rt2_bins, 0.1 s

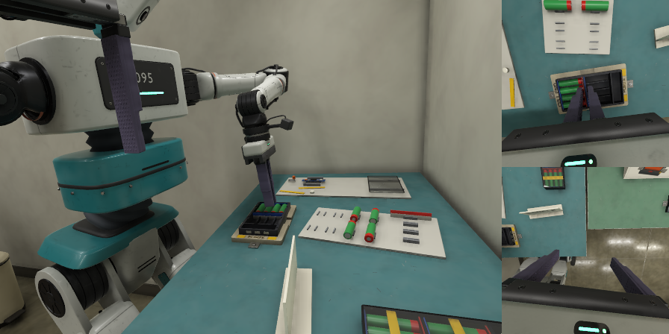R 372 -309 297, 0 0 -100, 0 -100 0, 128. L 327 192 63, 10 2 -100, 16 -99 0, 14. Base. Camera 633 -452 329, -47 85 -23, 88 46 -10

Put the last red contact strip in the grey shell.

0 128 128 128 128 128 128 0 145 133 131 129 130 125 228 128 128 128
